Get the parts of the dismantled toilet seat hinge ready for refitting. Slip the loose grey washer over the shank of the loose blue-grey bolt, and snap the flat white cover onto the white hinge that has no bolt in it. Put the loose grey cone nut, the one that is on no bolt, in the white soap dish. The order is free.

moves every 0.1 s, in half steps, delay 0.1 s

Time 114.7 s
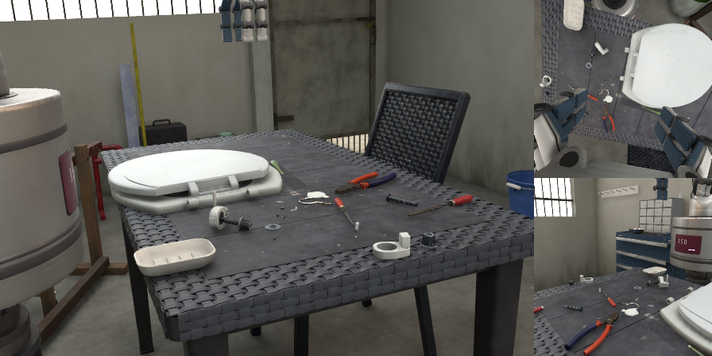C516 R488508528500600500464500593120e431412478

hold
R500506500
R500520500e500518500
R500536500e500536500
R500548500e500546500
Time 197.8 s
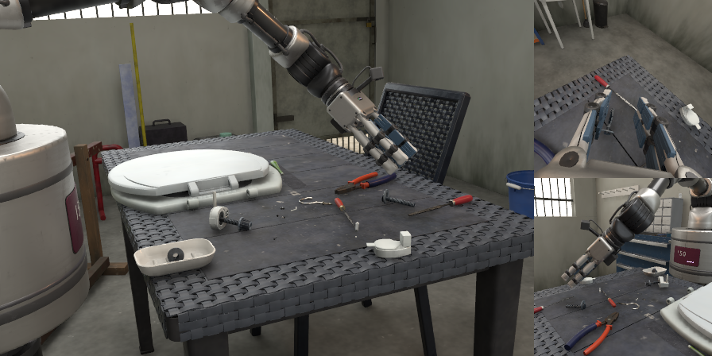C516 R559563503563569464450500414054e461475488

R492488497
R498496498
hold
hold
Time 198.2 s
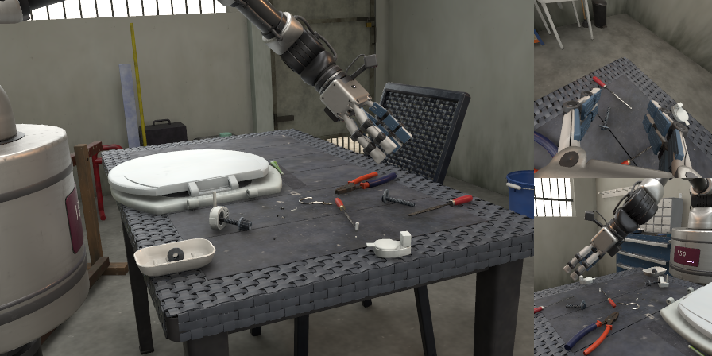C516 R557559502562569463449500414089e460469487

hold
hold
hold
hold
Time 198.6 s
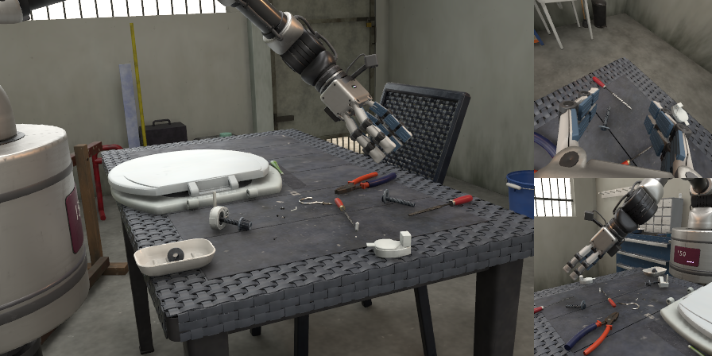C516 R557559502562569463449500414090e460470487

hold
hold
hold
hold
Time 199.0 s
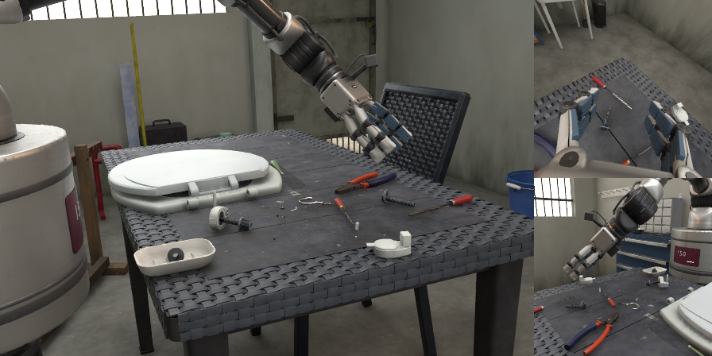C516 R557559502562569463449500414090e460470487

done
